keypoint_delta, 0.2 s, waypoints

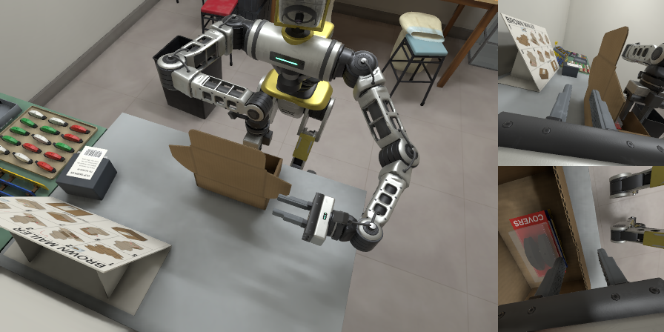R 37 767 568, 0 100 0, 35 0 94, 53. L 90 651 326, -94 0 35, 35 -3 94, 30. Base. Camera 1630, 2 83 56, 100 -2 0

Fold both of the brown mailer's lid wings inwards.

R500501500501500504498501495 L500500500499500500499500500 B500500500
